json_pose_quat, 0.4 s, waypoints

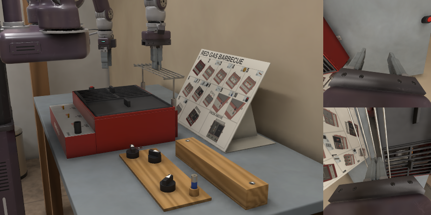R 408 -1 225, -1 -1 -100, -100 1 1, 5. L 329 401 178, -1 -1 -100, 46 89 -1, 64. Base. Camera -99 -1240 439, 38 89 -27, 92 -39 -2
{"right": {"position": [0.408, -0.001, 0.225], "rotation": [0.005, 0.705, -0.710, 0.000], "gripper": 0.005}, "left": {"position": [0.329, 0.401, 0.178], "rotation": [0.002, -0.235, -0.972, 0.004], "gripper": 0.064}, "base": [0.000, 0.000, 0.000]}

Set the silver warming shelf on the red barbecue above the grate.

{"right": {"position": [0.408, 0.000, 0.225], "rotation": [0.006, 0.705, -0.710, 0.000], "gripper": 0.018}, "left": {"position": [0.329, 0.400, 0.178]}}
